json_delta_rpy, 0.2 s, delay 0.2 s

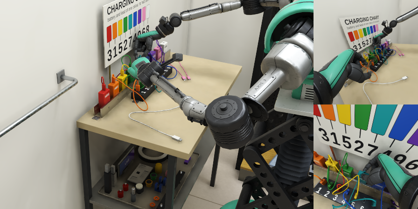R 672 -175 114, 7 45 -89, 100 1 8, 0, tips 15 36 124, 17 57 125, 7 44 68, -10 40 60, -21 40 54. L 501 102 175, 7 -60 -80, -77 48 -42, 14, tips 15 -26 124, 15 -68 125, 7 -43 74, -10 -40 66, -22 -39 59. Base. Camera 23 1179 744, 33 -80 -50, -92 -40 4

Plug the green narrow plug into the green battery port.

{"right": {"position": {"x": 1.3, "y": 0.2, "z": -2.1}, "thumb": {"thumb_x": 0.0, "thumb_y": 1.1, "thumb_z": -0.1}, "middle": {"middle_x": 0.1, "middle_y": 0.1, "middle_z": -2.3}, "little": {"little_x": -0.3, "little_y": 0.8, "little_z": -1.3}}}
